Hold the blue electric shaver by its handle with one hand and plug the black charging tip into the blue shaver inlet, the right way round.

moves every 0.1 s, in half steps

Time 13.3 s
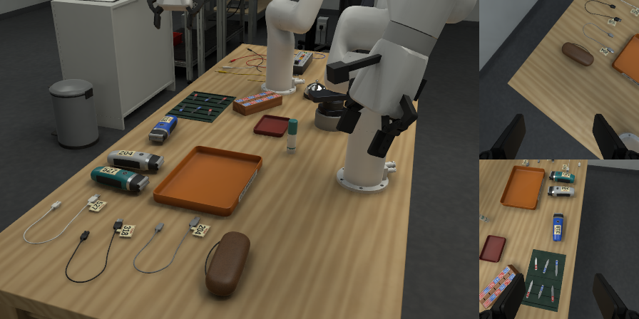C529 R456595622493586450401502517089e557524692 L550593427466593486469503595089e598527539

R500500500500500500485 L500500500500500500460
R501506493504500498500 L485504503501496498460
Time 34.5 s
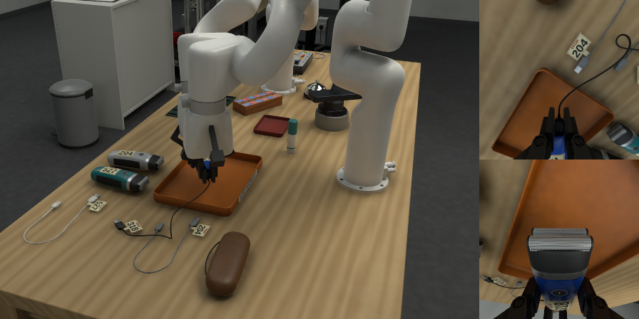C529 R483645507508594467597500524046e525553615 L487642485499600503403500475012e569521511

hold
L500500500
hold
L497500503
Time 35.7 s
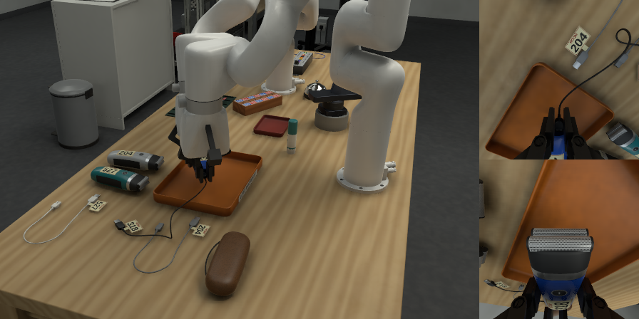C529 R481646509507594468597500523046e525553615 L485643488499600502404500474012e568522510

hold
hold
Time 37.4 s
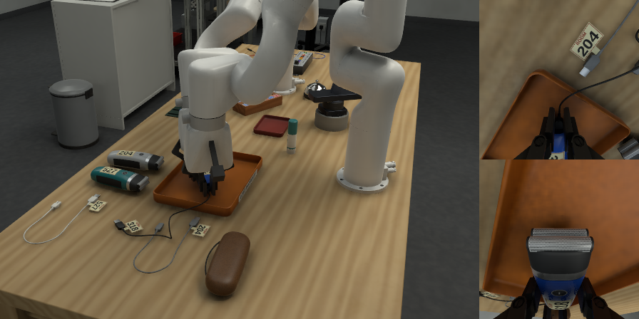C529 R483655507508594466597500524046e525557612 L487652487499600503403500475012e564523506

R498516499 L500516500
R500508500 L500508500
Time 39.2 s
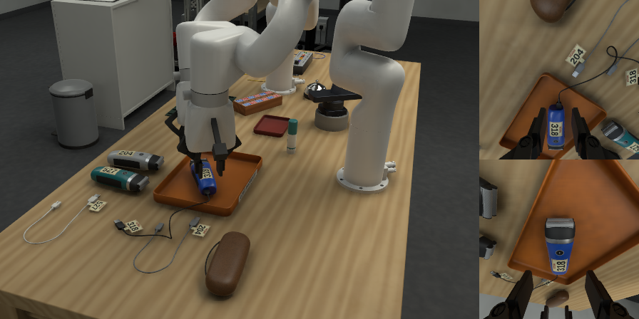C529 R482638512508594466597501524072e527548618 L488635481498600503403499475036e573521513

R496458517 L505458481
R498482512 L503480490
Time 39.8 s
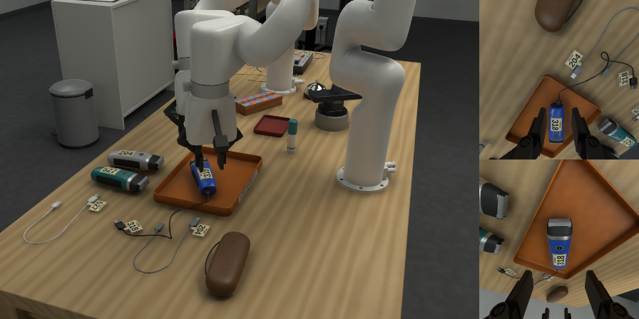C529 R481634514508594466597500524072e527545621 L489631479499600503403500475036e575521515

hold
hold
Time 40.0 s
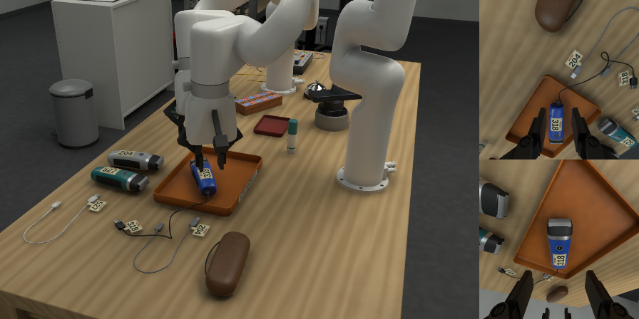C529 R481634514508594466597500524072e527545621 L489631479499600503403500475036e575521515

hold
hold
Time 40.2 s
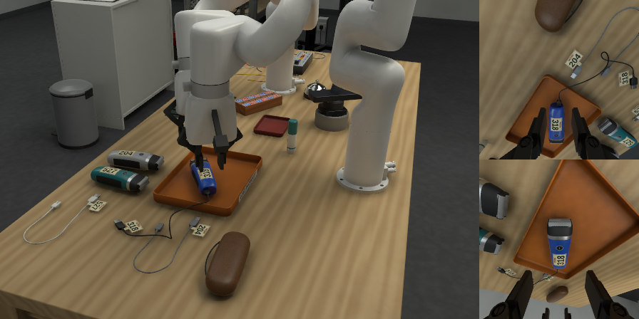C529 R481634514508594466597500524072e527545621 L489631479499600503403500475036e575521515

hold
hold
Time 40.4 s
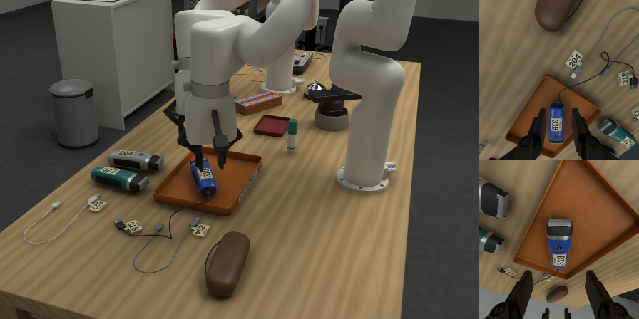C529 R481634514508594466597500524072e527545621 L489631479499600503403500475036e575521515

done
